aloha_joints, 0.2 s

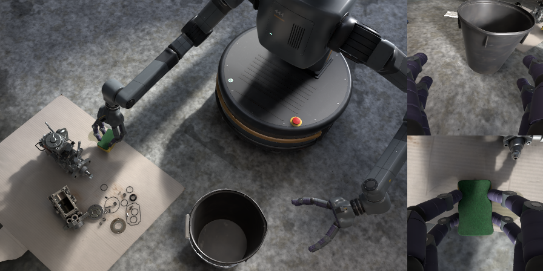R joints 7 25 -2 76 32 -60 77, 659 -482 63, 41 6 -91, 12 -99 -1, 40, tips 22 -30 176, 22 30 176, -22 33 177, -22 -33 176. L joints -42 50 27 112 113 -41 25, 540 421 266, 69 -57 -45, -61 -79 7, 151, tips 22 88 176, 22 -88 176, -22 -88 176, -22 88 176. Torso joints 85. Camera 1159 363 1823, -39 -26 -88, -60 80 3
[-0.737, 0.878, 0.477, 1.956, 1.964, -0.719, 0.435, 1.00, 0.022, 0.088, 0.176, 0.022, -0.088, 0.176, -0.022, -0.088, 0.176, -0.022, 0.088, 0.176, 0.125, 0.444, -0.027, 1.333, 0.550, -1.055, 1.346, 0.27, 0.022, -0.030, 0.176, 0.022, 0.030, 0.176, -0.022, 0.033, 0.177, -0.022, -0.033, 0.176, 0.085]

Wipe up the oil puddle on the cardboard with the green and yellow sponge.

[-0.737, 0.878, 0.477, 1.955, 1.965, -0.719, 0.434, 1.00, 0.022, 0.088, 0.176, 0.022, -0.088, 0.176, -0.022, -0.088, 0.176, -0.022, 0.088, 0.176, 0.133, 0.434, -0.023, 1.310, 0.511, -1.040, 1.393, 0.25, 0.022, -0.027, 0.176, 0.022, 0.028, 0.176, -0.022, 0.028, 0.176, -0.022, -0.029, 0.175, 0.086]
